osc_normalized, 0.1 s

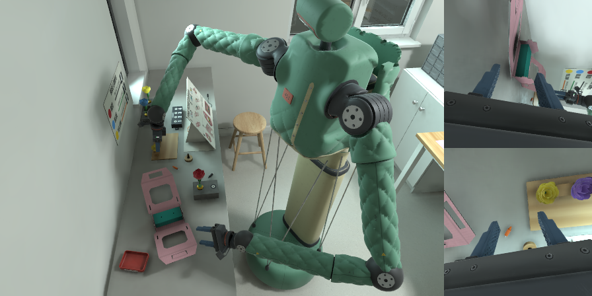R 593 -521 147, 12 -5 -99, -36 -93 1, 65. L 631 46 74, 60 -73 -33, -8 -46 88, 60. Base. Camera 884 675 1244, -36 -62 -69, -86 51 -1

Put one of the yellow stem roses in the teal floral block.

[-0.045, -0.137, 0.000, -0.005, -0.017, -0.018, -0.19, 0.000, 0.000, 0.000, 0.000, 0.000, 0.000, -0.09, 0.000, 0.000, 0.000]
